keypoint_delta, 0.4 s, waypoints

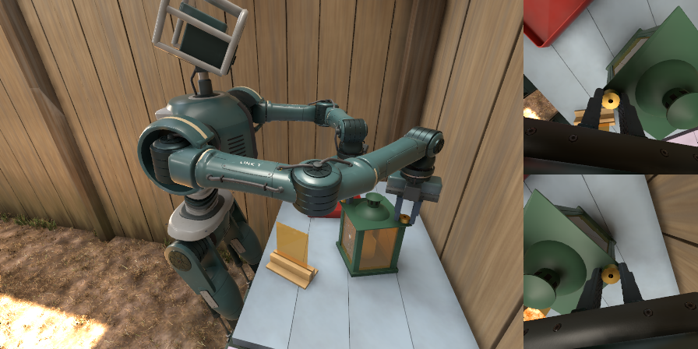R 350 420 536, 0 100 1, 87 1 -49, 25. L 227 419 645, 0 100 1, 51 1 -86, 23. Base. Camera 614, -3 45 89, 100 6 0

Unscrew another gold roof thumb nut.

R499500499478500479520500522 L499500499525499511477500490 B500500500
